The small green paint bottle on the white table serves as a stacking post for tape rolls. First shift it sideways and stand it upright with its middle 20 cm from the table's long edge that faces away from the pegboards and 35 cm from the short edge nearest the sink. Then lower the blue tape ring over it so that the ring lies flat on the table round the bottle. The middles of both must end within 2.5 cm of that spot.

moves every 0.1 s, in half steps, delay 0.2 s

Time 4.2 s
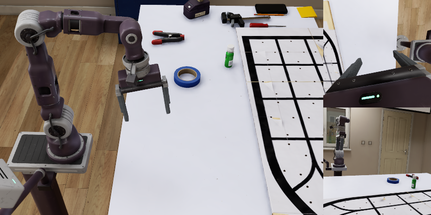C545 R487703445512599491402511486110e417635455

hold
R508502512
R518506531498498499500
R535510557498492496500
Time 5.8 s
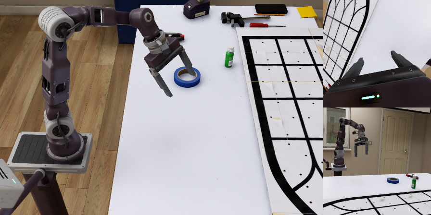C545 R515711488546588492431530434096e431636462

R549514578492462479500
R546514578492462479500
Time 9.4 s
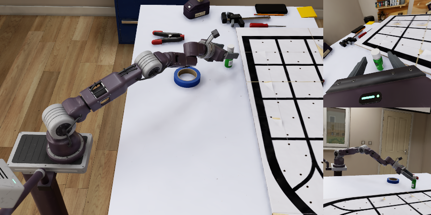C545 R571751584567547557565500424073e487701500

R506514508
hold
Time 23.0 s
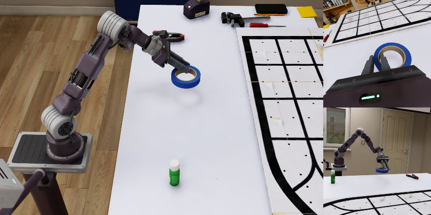C545 R524740542578562498497501400022e461659495

R496476377500538500500
R496478377498538499500
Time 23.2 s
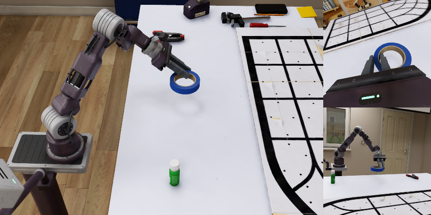C545 R523736527577562485481500402022e458653489

R496480374497540500500
R495484376497538500500
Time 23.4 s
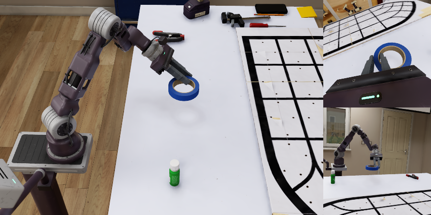C545 R523735518575563479472501404022e457652487

R493486374499538502500
R493490374500538500500
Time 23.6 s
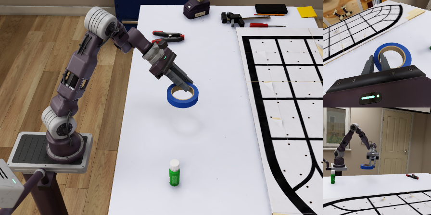C545 R523733506572562469460501409022e455649483

R495492376500540500500
R495494376497538500500
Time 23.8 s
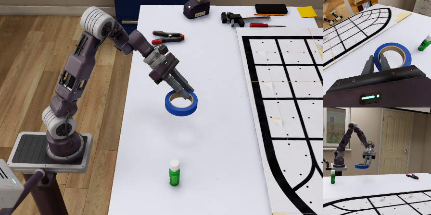C545 R522731493567563460449500414022e453647479

R492496376497538500500
R492500376497538500500
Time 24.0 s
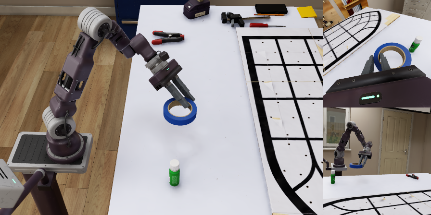C545 R522731481561563452438501422022e452645476

R492502376498536499500
R492504381500530500500
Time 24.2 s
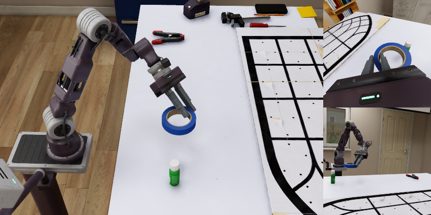C545 R521730466553563443426500432022e453644472

R493506393500522500500
R495508405499516502500
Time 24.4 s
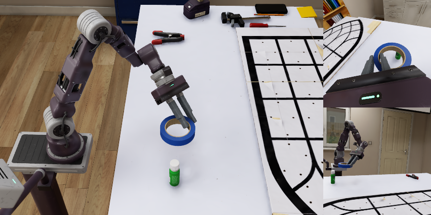C545 R520731454546562437419500442022e453644468

R497512431
R499514456
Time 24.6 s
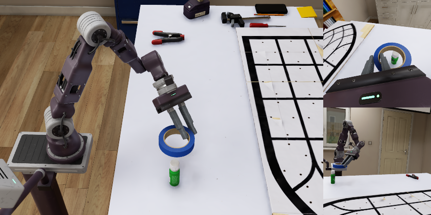C545 R520731446542563435416500446022e453644467

R500510482
R500504494
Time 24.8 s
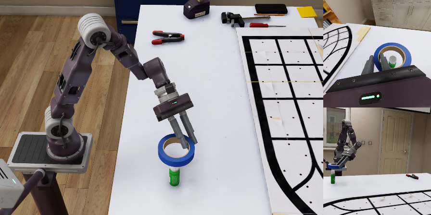C545 R519732438539563433414500449022e454644464

hold
R500500500
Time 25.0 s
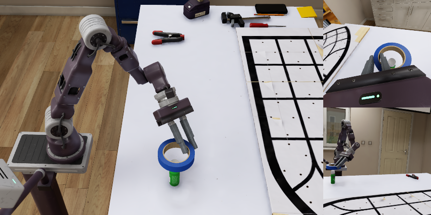C545 R519733435539563433414500449022e454644464

hold
R500512500
R500532500
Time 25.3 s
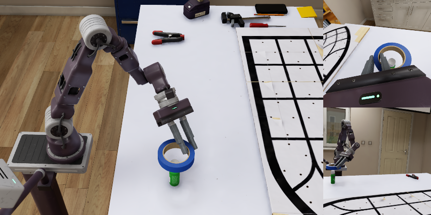C545 R519734435539563433414500449022e454644464

R503556500e548526500
R503576500
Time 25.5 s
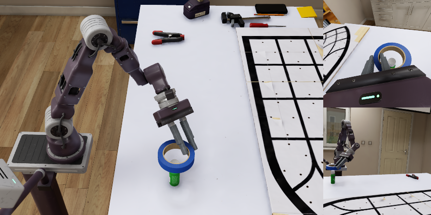C545 R519735435539562433414500449022e455644464

R501590498
R500594500
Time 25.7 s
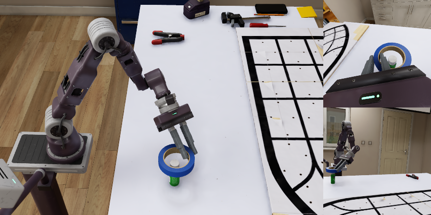C545 R520744435539562432414500450022e463649464

R500586500
R499568502
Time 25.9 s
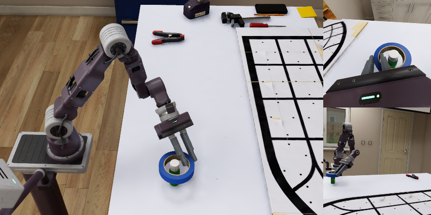C545 R520753435540562432414500449022e471654465

R499550502
R500534500
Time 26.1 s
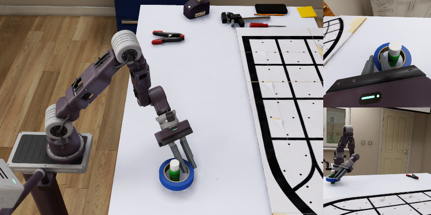C545 R520761435540562432414500449022e476660466

R500522500
hold
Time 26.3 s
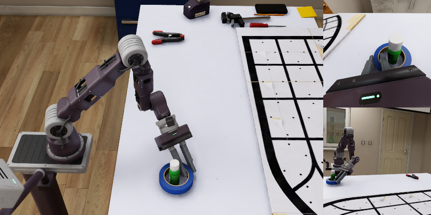C545 R520764435539562432414500449022e479663466

hold
hold
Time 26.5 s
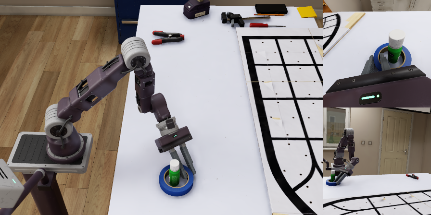C545 R520766435540562433414500449022e480663466

R500500500500500500510
R500500500500500500508
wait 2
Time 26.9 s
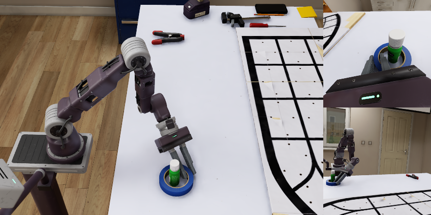C545 R520766435540562433414500449022e480663466

R497492503
R496476507
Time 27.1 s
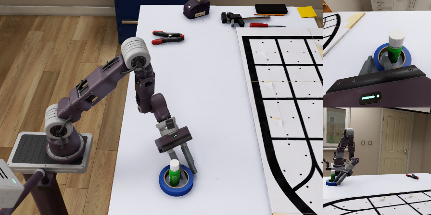C545 R520766435540562433414500449031e480663466

R491454516
R487430523
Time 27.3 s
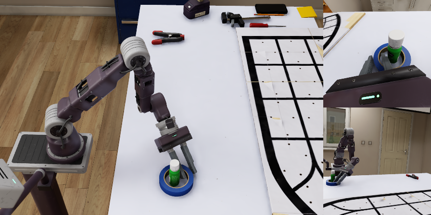C545 R519764436540562433414500449030e478662466

R482414530
R481408531
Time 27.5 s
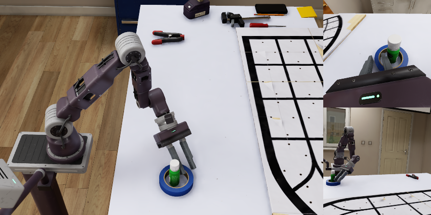C545 R518757438540563433414500449030e473657467

R480406535500500500540
R480404535498500499540
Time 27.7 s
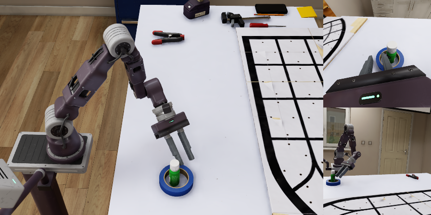C545 R517750440540563433414500449030e469653468

R481410534497502500540
R483420528499502502540
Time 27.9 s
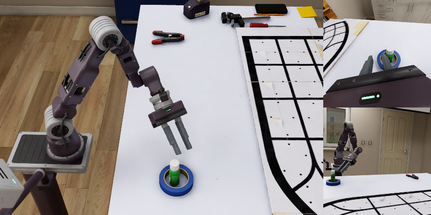C545 R514739445540563433414501449030e456645468

R486436522499502502540
R491454516500500500524
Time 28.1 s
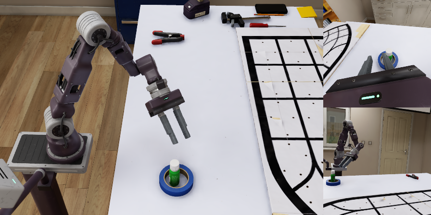C545 R513732447540563433414500449046e453644468

R494474510
R497488503
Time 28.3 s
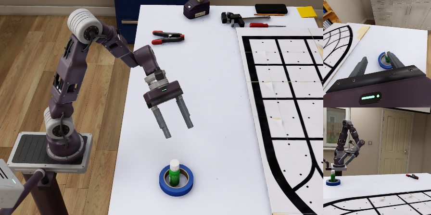C545 R511726449539563433414500449071e448641467

hold
hold
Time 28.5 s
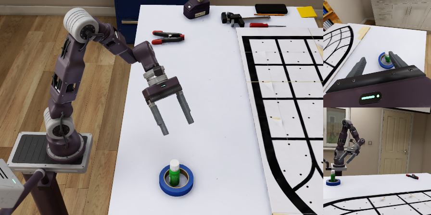C545 R511724450540563433414500449080e445640467

hold
hold
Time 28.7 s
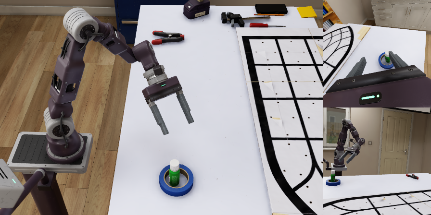C545 R511724450540563433414500449080e445640467

hold
hold
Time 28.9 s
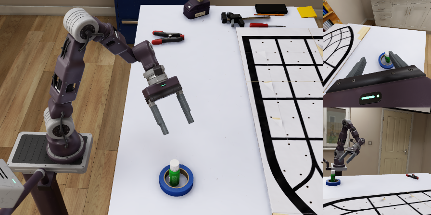C545 R511724450540563433414500449080e445640467

hold
hold
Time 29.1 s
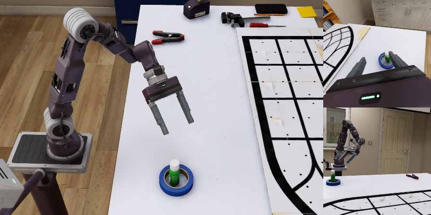C545 R511724450540563433414500449080e445640467

hold
hold
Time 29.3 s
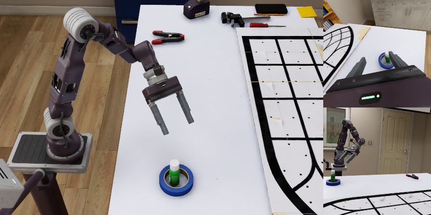C545 R511724450540563433414500449080e445640467

done
